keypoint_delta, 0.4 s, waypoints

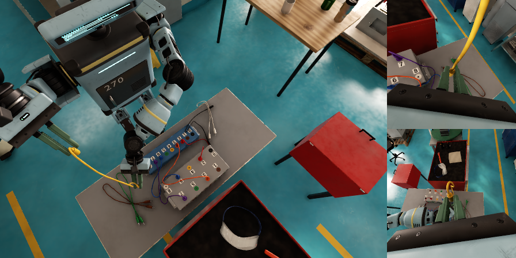R -281 462 146, 55 73 -40, -57 -2 -82, 11. L -222 904 119, 0 71 -70, -100 0 0, 11. Base. Camera 1149, 1 92 39, 100 -2 0

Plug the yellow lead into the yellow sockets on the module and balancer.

R531628503457534522471534540 L617501564558500499534500510 B500500500
